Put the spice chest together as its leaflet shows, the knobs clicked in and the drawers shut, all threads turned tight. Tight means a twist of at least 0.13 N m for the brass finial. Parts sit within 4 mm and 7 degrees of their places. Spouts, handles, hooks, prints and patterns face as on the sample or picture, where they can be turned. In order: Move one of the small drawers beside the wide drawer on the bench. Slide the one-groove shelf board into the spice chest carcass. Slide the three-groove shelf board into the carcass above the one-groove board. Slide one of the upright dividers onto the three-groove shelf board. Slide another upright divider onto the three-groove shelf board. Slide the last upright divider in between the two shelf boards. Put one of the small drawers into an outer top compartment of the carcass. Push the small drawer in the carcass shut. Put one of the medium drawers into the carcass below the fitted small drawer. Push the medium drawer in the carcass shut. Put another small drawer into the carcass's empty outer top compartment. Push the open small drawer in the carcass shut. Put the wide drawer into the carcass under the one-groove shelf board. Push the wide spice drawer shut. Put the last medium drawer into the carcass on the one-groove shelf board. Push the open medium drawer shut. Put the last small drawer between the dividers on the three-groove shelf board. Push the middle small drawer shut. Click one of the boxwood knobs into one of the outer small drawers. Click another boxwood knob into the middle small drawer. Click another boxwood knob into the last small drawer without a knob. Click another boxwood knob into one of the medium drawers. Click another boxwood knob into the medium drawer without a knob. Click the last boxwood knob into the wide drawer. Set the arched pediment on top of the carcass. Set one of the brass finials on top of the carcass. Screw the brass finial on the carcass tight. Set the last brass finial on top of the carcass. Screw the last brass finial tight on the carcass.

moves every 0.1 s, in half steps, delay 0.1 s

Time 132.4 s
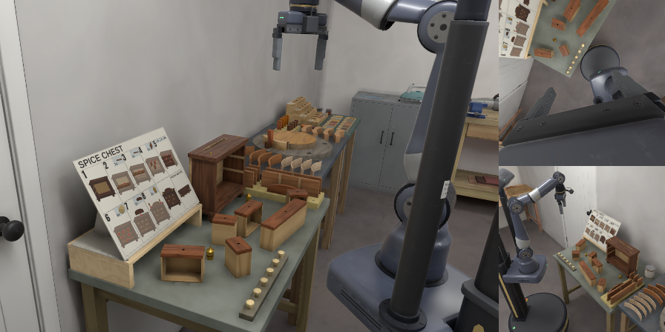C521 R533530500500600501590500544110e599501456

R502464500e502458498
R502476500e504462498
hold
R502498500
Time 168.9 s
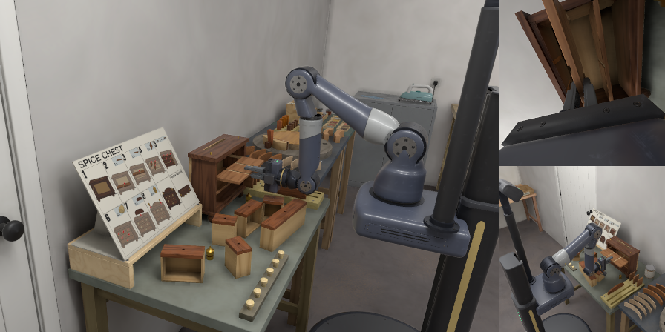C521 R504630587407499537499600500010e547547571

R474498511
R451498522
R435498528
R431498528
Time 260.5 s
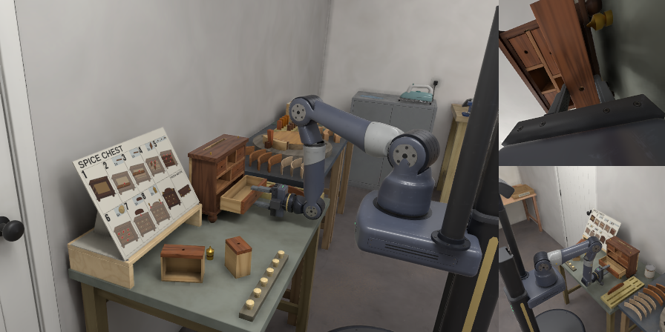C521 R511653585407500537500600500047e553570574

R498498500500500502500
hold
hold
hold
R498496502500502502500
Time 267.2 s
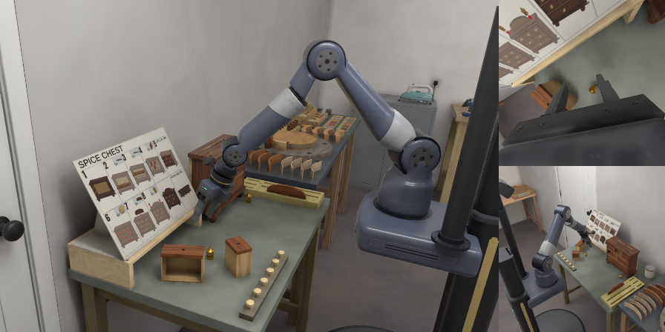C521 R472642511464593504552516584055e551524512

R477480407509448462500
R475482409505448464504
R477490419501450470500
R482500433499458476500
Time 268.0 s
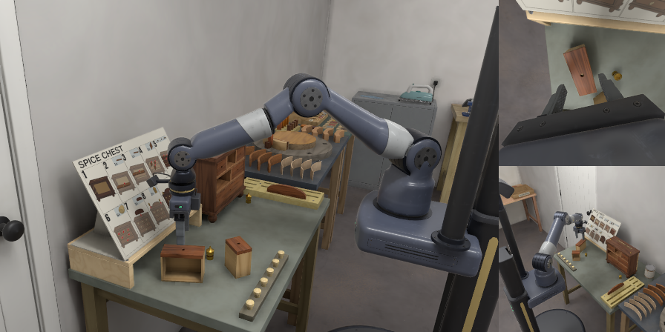C521 R464642483500600500501500600063e539544497

R502502502
R502502502
hold
hold
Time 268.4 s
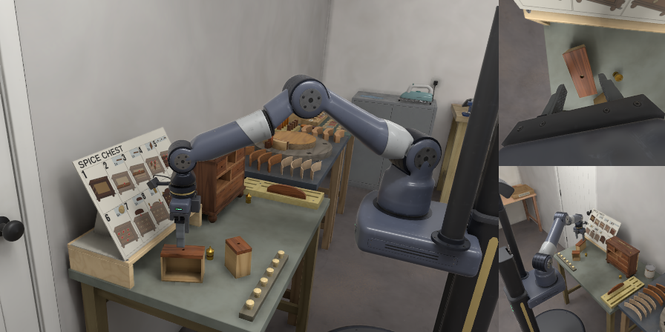C521 R464643483500600500501500600063e539545497

hold
hold
hold
R502496502
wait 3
R504518500
R504538500498500502497
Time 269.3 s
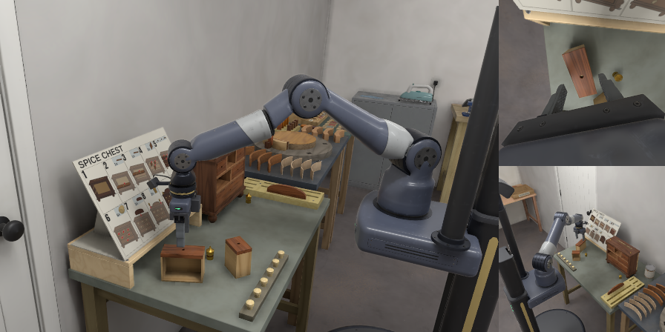C521 R464643484500600500501500600063e539545498

R502548500
R502544502
R502534502
R502526502
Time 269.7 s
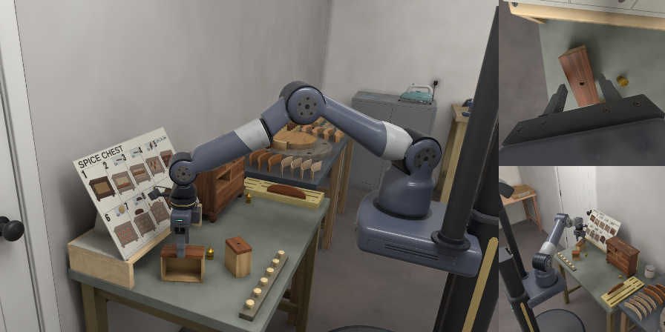C521 R464651483499600500501500600060e537550497

R502512500
hold
hold
R502498502500500500475
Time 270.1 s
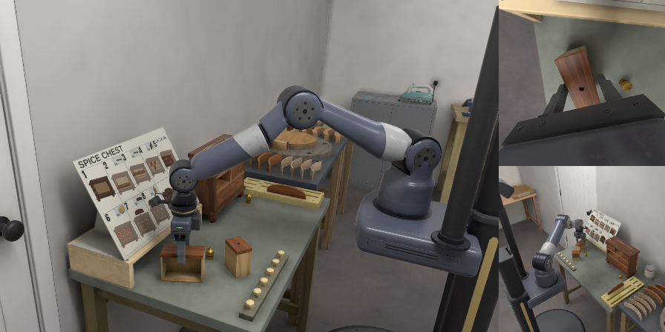C521 R464656483499600499501501600060e536552497

R502498502
hold
hold
hold
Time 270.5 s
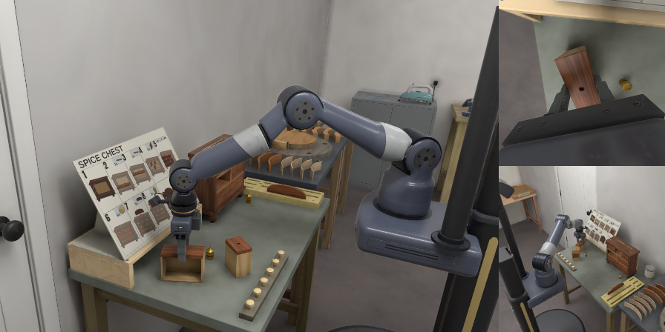C521 R464656484499600500501500600047e536552497

hold
R504470502500502502500
R510442508500506506500
R527428523497522518500
R545424540493538530500
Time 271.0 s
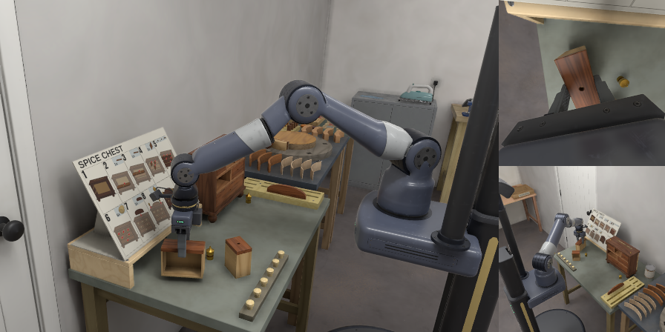C521 R465650484497600500503500600047e538547498

R558422552489548538500
R564422558486552545500
R568424564482548549500
R568430564480538551500
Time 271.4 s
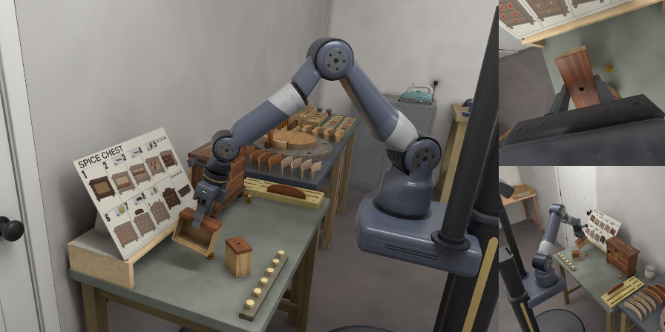C521 R476633495468595497535515593047e556519505

R567440570486528553500
R565454576492520550500
R563476580492522546500
R559498584487528540500
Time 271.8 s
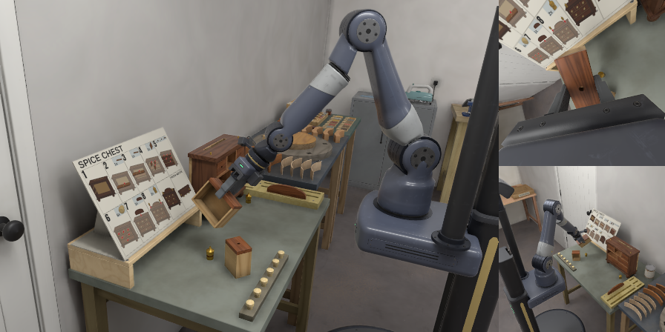C521 R490620510434575498544541580047e574504512

R551520592477538537500
R543538595469542535500
R535544597465544535500
R529540597465544535500
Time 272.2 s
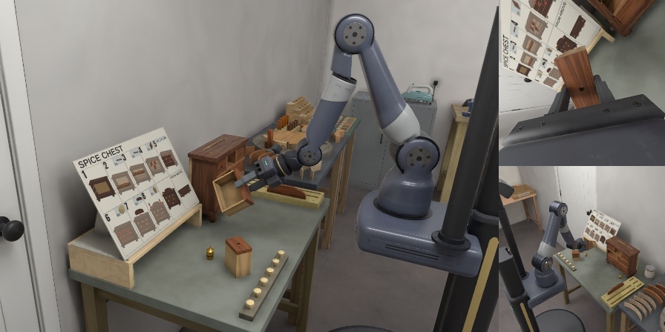C521 R502624529416554507547566559047e566510522

R523534593465540539500
R523532591466538545500
R519528589468534549500
R515526588472530551500
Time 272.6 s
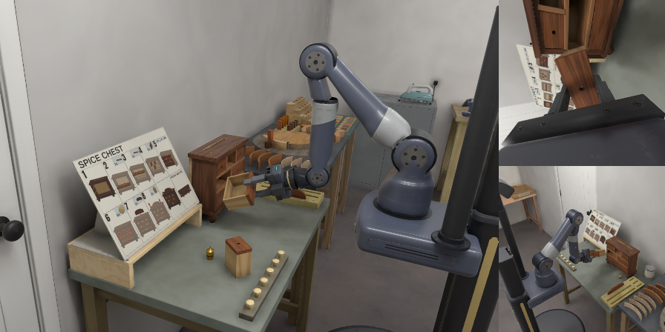C521 R507632547409535520540588527047e551530541

R507520578478522549500
R498516568484516545500
R488508546491510528500
R481500523498504512500
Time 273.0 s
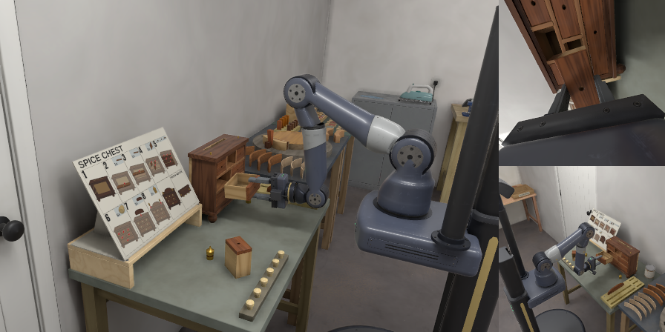C521 R509638566406507534508600502047e545554557

R484496509
R492498502
R496498500
R498498500
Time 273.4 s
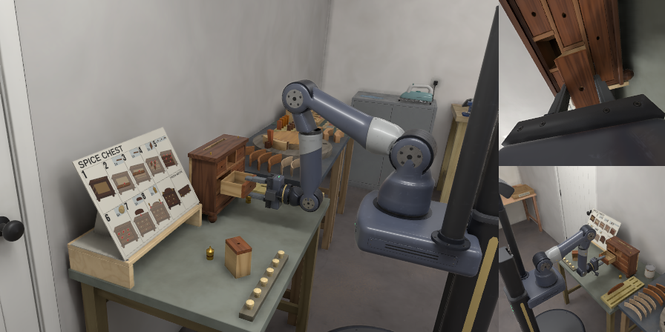C521 R505638571407499537499600500047e545556557

hold
hold
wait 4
R500498498
hold
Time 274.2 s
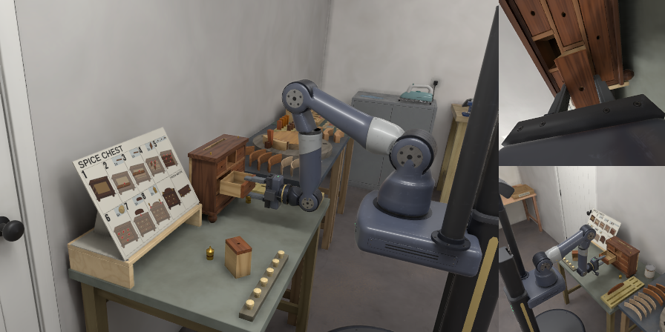C521 R505638571407499537499600500047e545556557

hold
hold
R496498502500502502500
R490496504
R488496504500502500500
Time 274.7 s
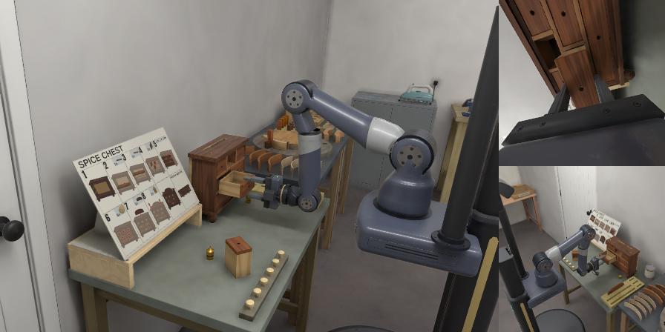C521 R504638571407499538499600500047e544556556

R490498506
R490498506
R490498504
R494498502
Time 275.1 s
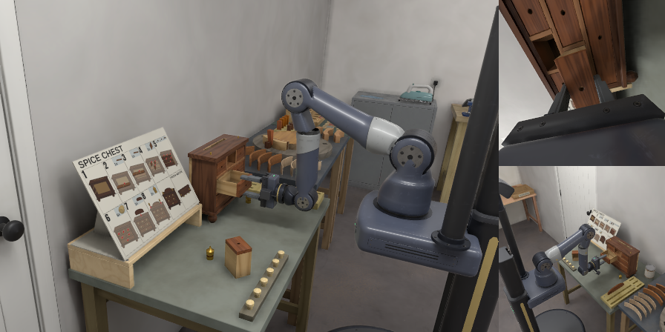C521 R501638572408499538499600500047e544555555

hold
hold
hold
R486498506
R468498513
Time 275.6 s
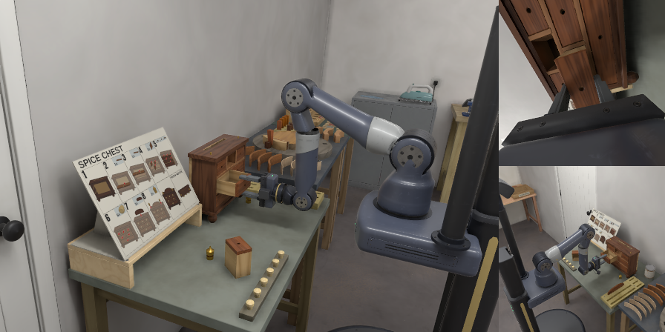C521 R500638572408499538499600500047e544555555

R459498517
R457498520
R467498515
R480498509500500500510
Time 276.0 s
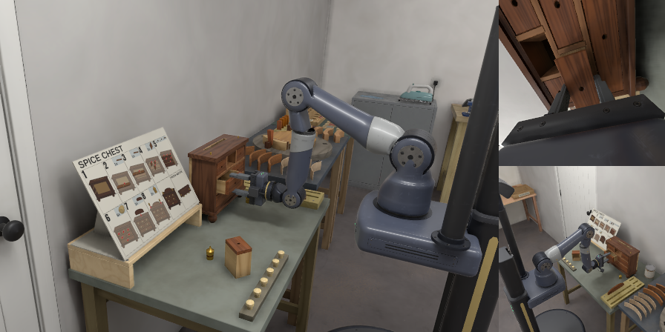C521 R491638576408499538499600500047e544554554

R492498504
hold
hold
R504500498
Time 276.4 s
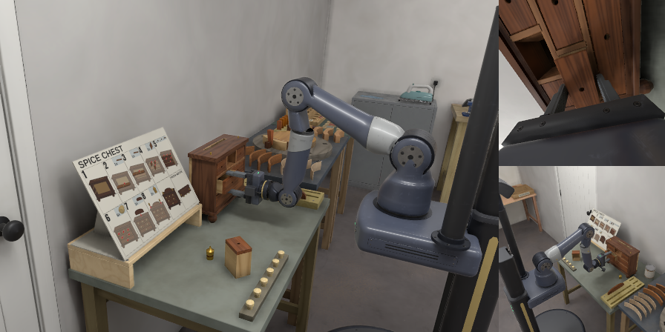C521 R489638577408499538499600500057e544554554

R514500494
R524500491
R528498489
R526498489
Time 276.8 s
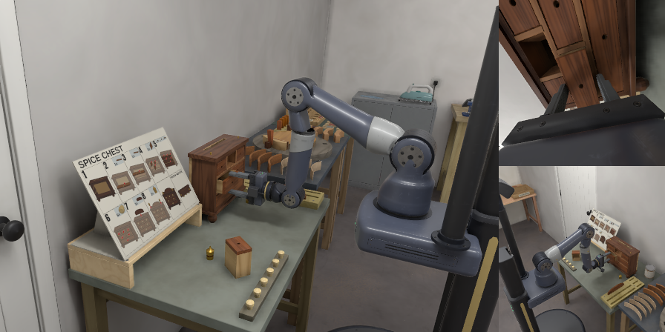C521 R491638576408499538499600500057e544554554

R518498493
hold
hold
R500498500500500500466
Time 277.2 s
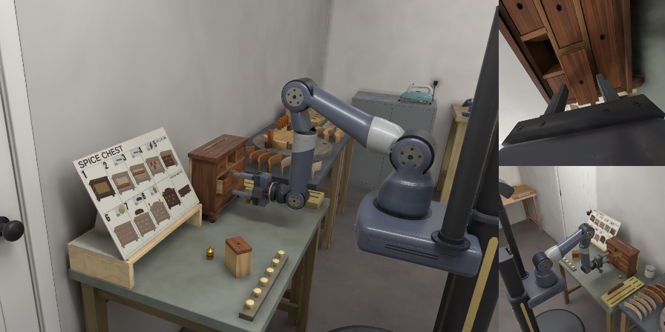C521 R495638574408499538499600500057e544554554

hold
hold
hold
hold
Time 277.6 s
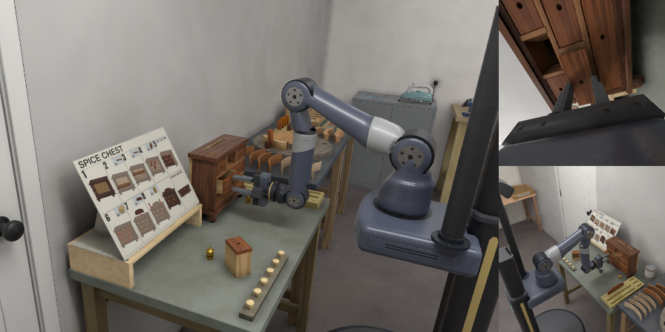C521 R495638574408499538499600500031e544554554

hold
R500498502
R488498506
R474498511
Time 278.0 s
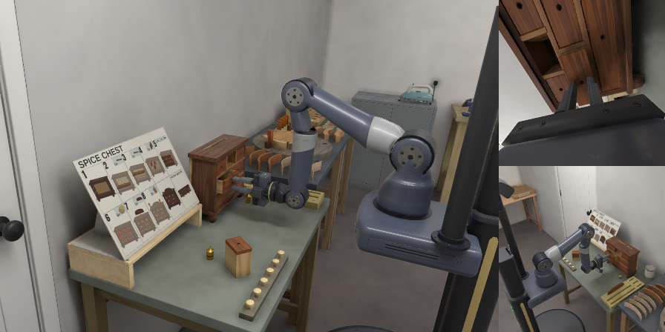C521 R494638575408499538499600500023e544554554

R468498513
R470500513
R478500509
R486498506
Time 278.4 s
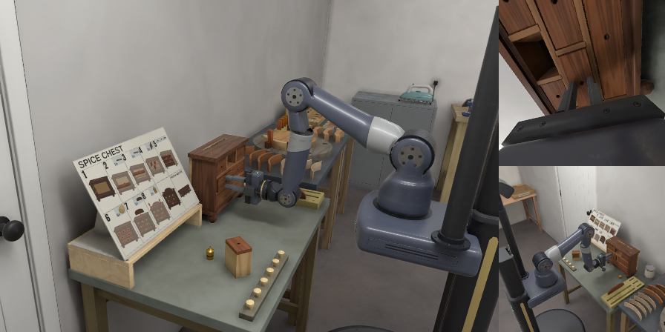C521 R487638577408499538499600500023e544554554

R492498504
R494498502
hold
hold
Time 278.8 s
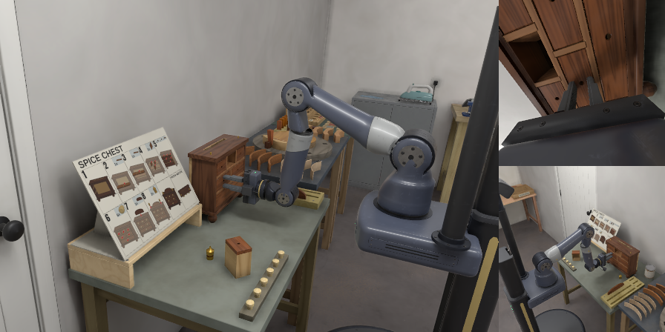C521 R486638578408499538499600500023e544554553

R514498494
R529498481500498496504
R533500459497494478500
R524502437495490460505
R515502419496486448500
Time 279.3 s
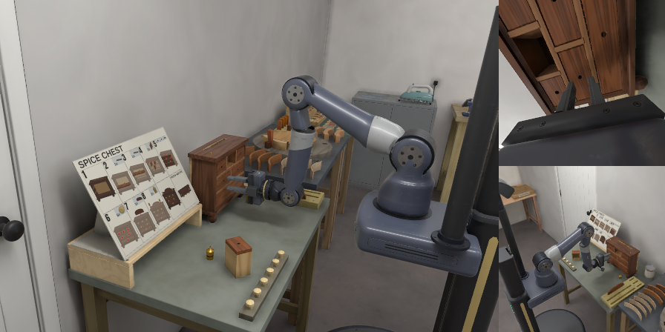C521 R490638574407506537506600499027e544550552

R509502414498484444505
R509500410498480444500
R511500408500476446505
R513500407502474448500
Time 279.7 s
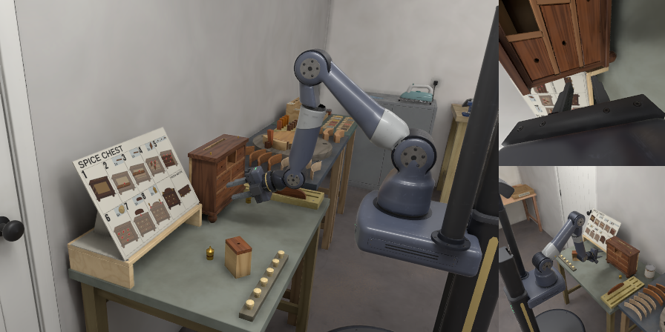C521 R493639555413543525545589501037e550529538

R513498403502472448505
R513498405500474450500
R515496407498476452505
R515496403496476450500
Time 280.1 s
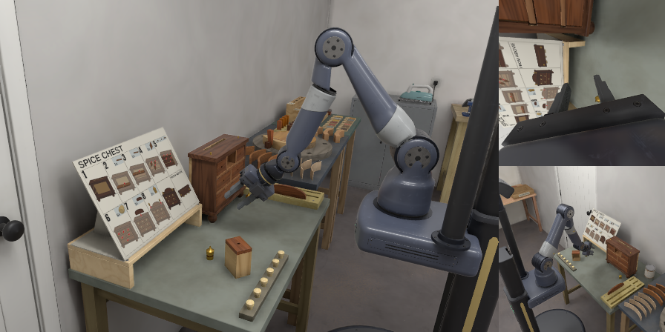C521 R495639534432573511574566514047e560515524

R516494401496476448506
R518494397500474446500
R520492393504468442506
R520498401504466444500
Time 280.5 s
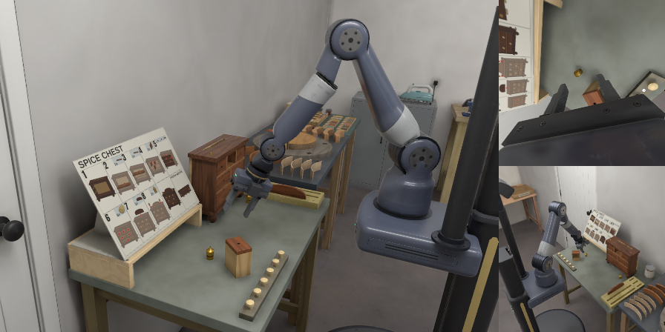C521 R498638513464593501589534530058e564511513

R517504417502470452500
R512518448501480470500
R507528478500492486500
R504522496500498496500
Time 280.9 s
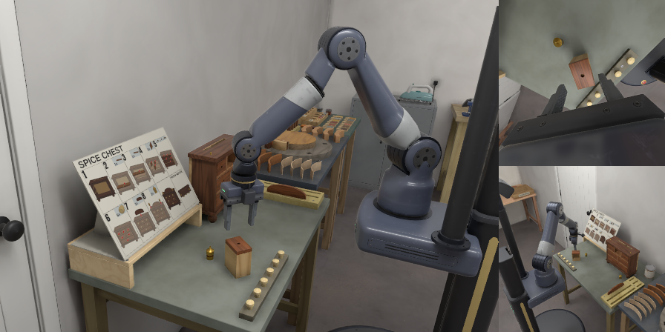C521 R501639495497600500587503549064e558516503

R502510502
R502504502
R502502502
hold
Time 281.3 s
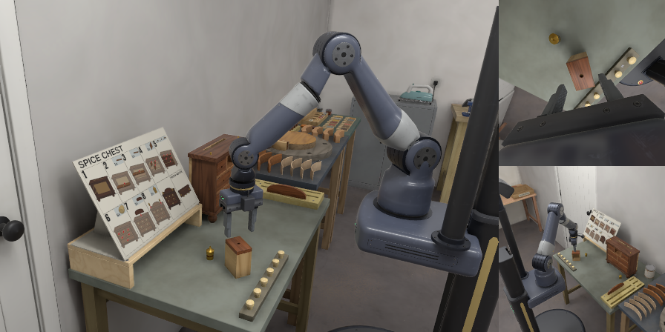C521 R502642494499600500587501550064e556519503

hold
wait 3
R502500504
hold
R502498502
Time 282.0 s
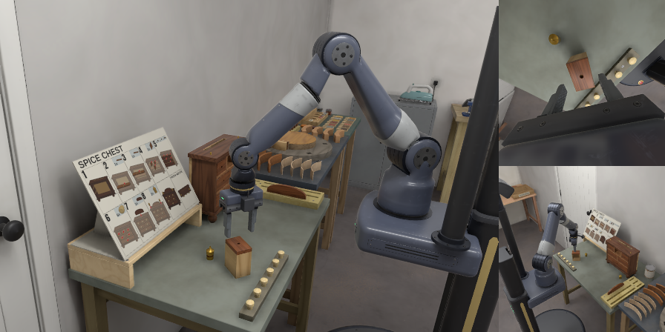C521 R502643494499600500587501550064e556519503

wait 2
R500518502
R500538502498502500497
R500548500
R502544500500502500500
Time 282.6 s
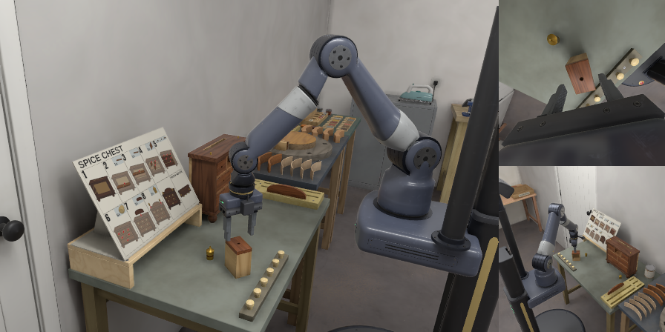C521 R501647495499600500587501549061e554521503

R502536500
R502524502
R502512502
hold
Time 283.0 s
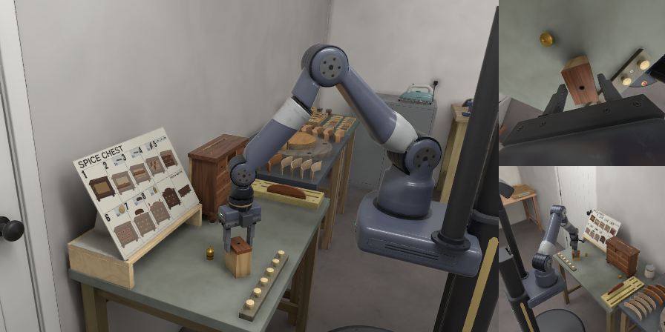C521 R501655494499600500587501549061e549526502

hold
R502498500500500500474
hold
hold
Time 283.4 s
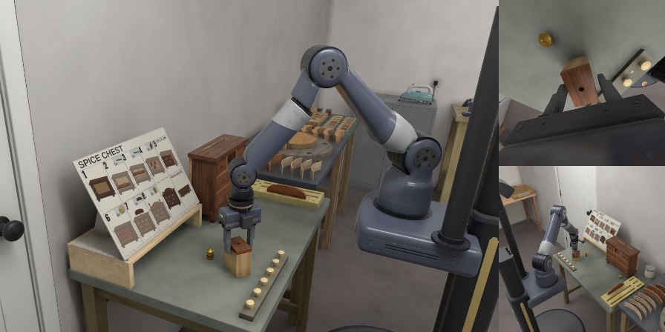C521 R501656494499600500587501549059e549527502

hold
R502498502
hold
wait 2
R502476504500496502500
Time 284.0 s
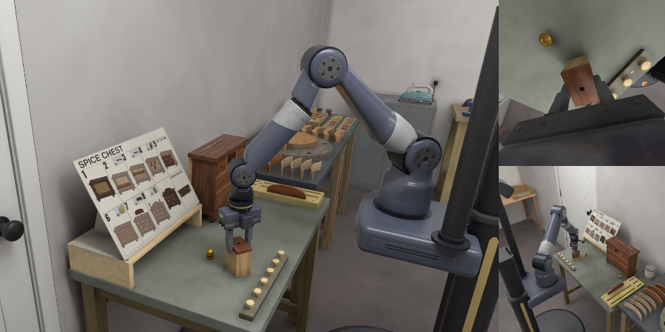C521 R501656494499600500587501549046e549527502

R502456510500490504500
R505460524500472512500
R507476538505454518500
R508484546507444524500
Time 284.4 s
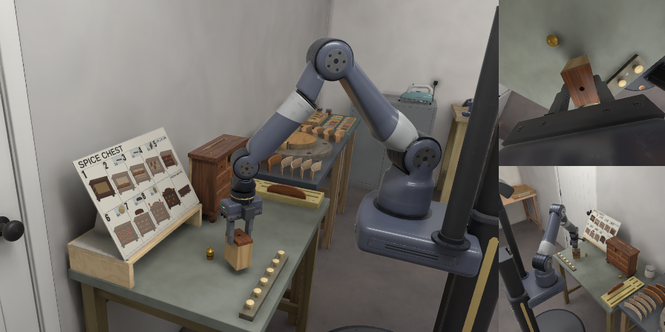C521 R502649497495600500582504558046e553522504

R508486552511442526500
R510482568511454534500
R513478584509474540500
R516472600506498548500
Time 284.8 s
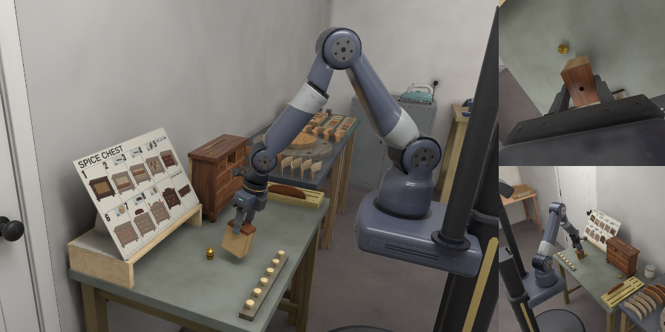C521 R503646508475597501551513585046e559515510

R518470607504516552500
R518470603510508548500
R516472602524492543500
R513476580537476531500
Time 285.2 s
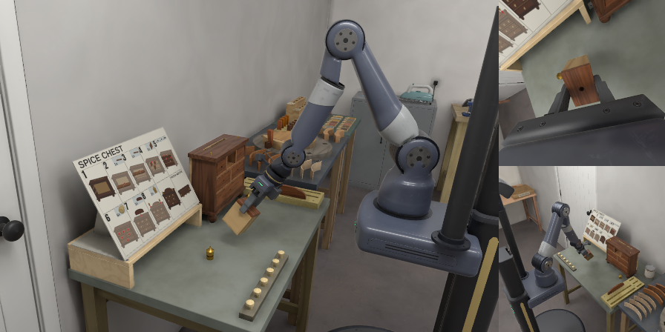C521 R506640530442581507546526585046e564511523

R510480564549466522500
R510482556555462516500
R510482554557464514500
R512482554559466514500
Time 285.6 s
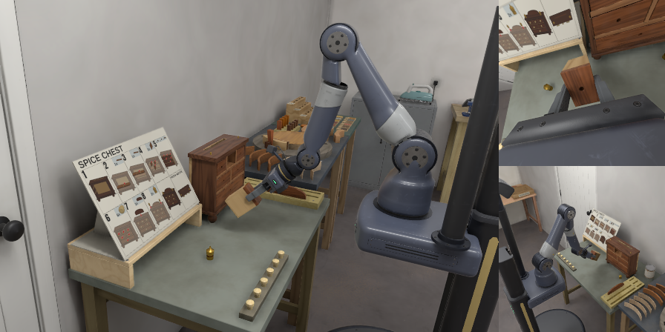C521 R509636545426565515521502598046e564514533

R510482554558470512500
R512482554560474510500
R512482554562478512500
R512482552564480510500
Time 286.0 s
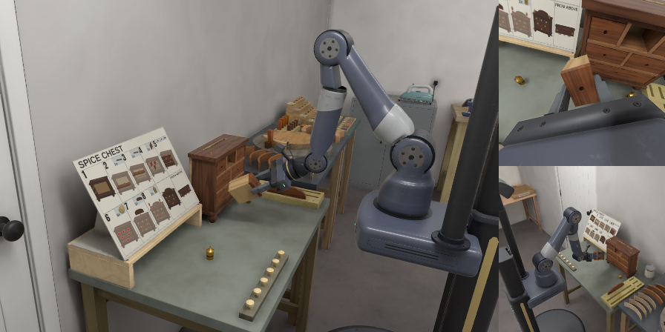C521 R511632557416549523500459591046e562519543

R512482552564482510500
R512482554564486510500
R512482554566490508500
R514480550568494508500
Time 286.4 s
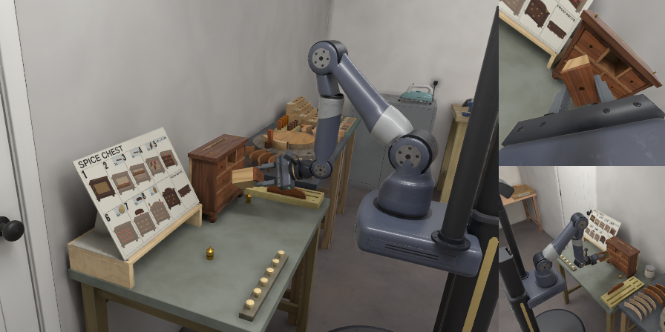C521 R513628569409529530495421561046e561527555

R512480550566498508500
R504482546560500508500
R496486542554500506500
R485490531534500503500
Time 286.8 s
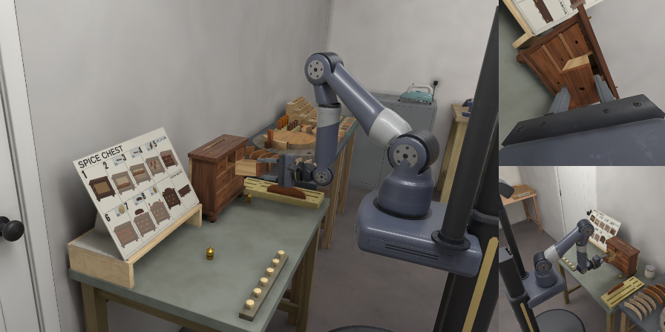C521 R515624580407507537499401516046e561536565

R481494519514500501500
R484498509
R492498502
R496498500
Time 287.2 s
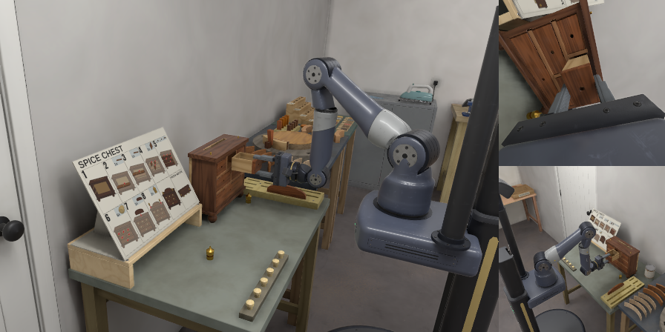C521 R511623585407500537500400500046e561539567

hold
hold
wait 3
R500498498
hold
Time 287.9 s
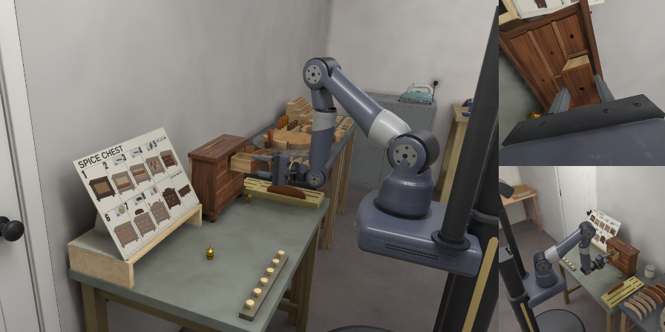C521 R511623585407500537500400500046e561539567

hold
R502500500
hold
hold
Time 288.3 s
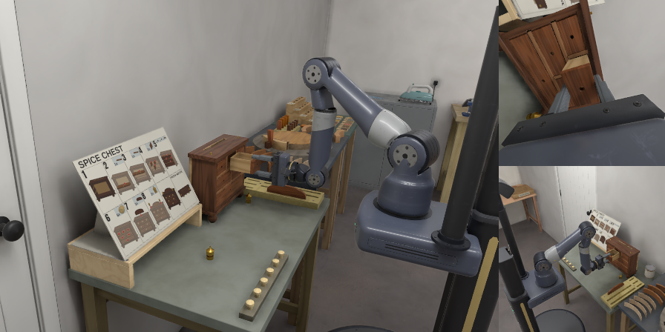C521 R511623585407500537500400500046e560539567

R496498502500502502500
R490498506
R488498506
R490498504
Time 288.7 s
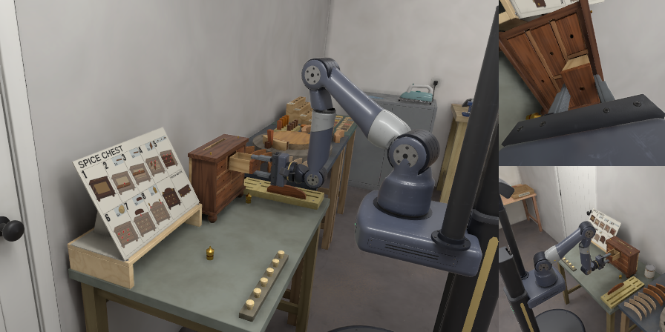C521 R510623585408499538501400500046e560540566

R490498504
R490498504
hold
R500498500
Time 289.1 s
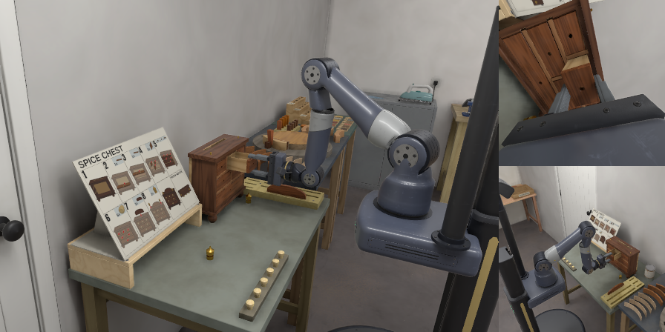C521 R507623586408499538501400500046e559539566

hold
hold
R486498506
R468498513
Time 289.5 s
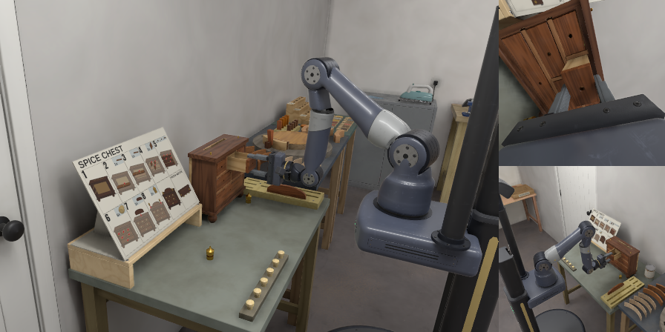C521 R507623587408499538501400500046e559539565

R457498518
R457498518
R467498515
R480500509500500500510
